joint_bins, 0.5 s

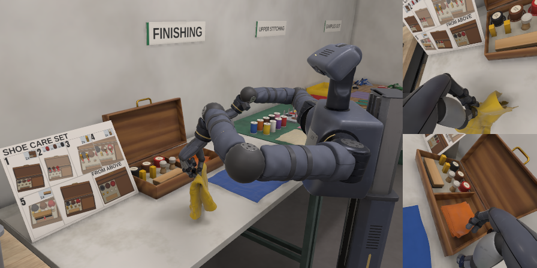R joints 108 93 -99 133 -107 67 -141, 424 -346 141, 1 0 -100, 100 9 1, 51, tips 15 14 124, 23 80 125, 6 80 125, -10 40 66, -22 39 60. L joints 98 33 -86 108 77 -91 78, 498 78 157, -26 -1 -97, -97 -4 26, 0, tips 14 -38 124, 24 -48 125, 6 -49 126, -10 -43 56, -22 -42 51. Torso joints 598. Base. Camera 398 1170 680, 7 -94 -33, -100 -9 3

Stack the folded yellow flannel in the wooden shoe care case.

128 128 128 128 128 128 128 135 128 128 128 128 128 128 128 128 128 128 128 128 128 128 128 128 128 128 128 128 128 128 0 128 128 128 128 128 128 128 128 128 128 128 128 128 128 128 128 108 131 66
